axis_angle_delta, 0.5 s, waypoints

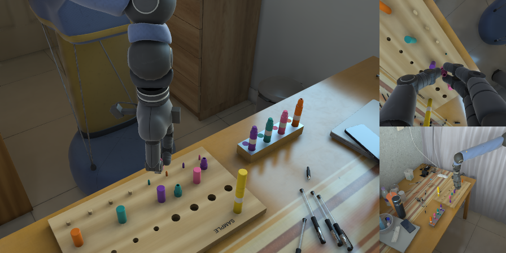R 854 -210 116, -4 3 -100, -78 62 5, 1, tips 0 -14 176, 15 10 178, -15 10 178. Base. Camera 1369 -462 686, -65 42 -64, 54 84 0

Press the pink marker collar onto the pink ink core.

position: 0.6 19.8 4.5; rotation: -0.01 0.00 1.00 25.5; gripper: 0.0; thumb: 0.0 0.4 -0.2; index: 0.0 -0.3 -0.1; middle: 0.0 -0.3 -0.2
